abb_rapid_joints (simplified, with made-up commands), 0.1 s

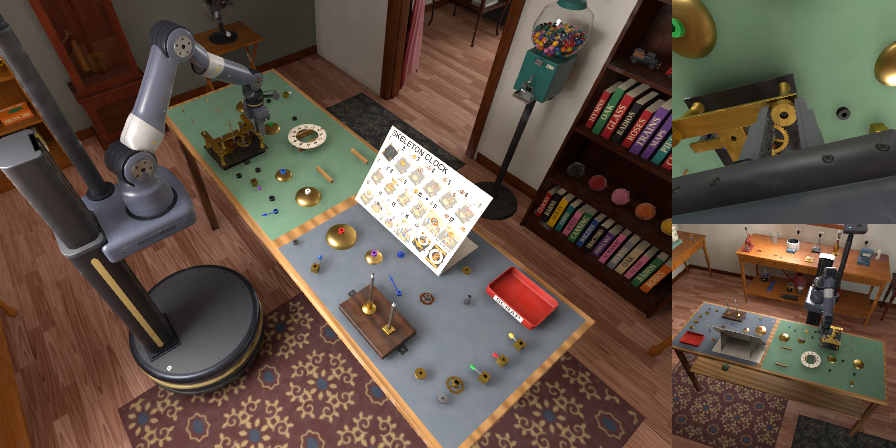R joints -15 48 79 1 53 11, 545 152 106, 0 0 -100, 7 -100 0, 25. Torso joints 577. Base. Camera 1 -1084 1099, 38 52 -77, 80 -60 -1
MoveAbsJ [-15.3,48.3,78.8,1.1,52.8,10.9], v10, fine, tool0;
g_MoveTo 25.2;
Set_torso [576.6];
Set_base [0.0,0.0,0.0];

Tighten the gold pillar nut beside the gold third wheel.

MoveAbsJ [-15.5,48.2,79.0,0.6,52.5,38.9], v20, fine, tool0;
g_MoveTo 15.8;
Set_base [-0.1,0.0,0.0];
